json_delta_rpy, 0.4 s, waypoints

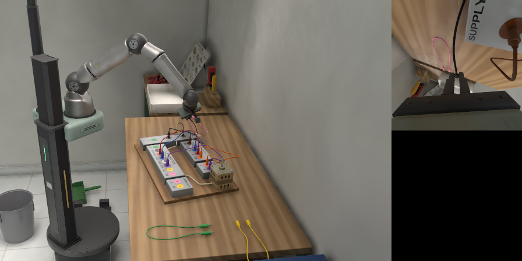R 399 -437 970, 51 46 -73, -85 39 -35, 11. Base. Camera -1079 -1639 1805, 71 55 -43, 63 -77 5

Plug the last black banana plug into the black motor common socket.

{"arm": {"position": {"x": -49.4, "y": -75.7, "z": 60.9}, "rotation": {"roll": -25.7, "pitch": -6.5, "yaw": 14.8}, "grip": 0.00}, "base": {"forward": -0.1, "left": -0.1, "turn_left": 0.0}}
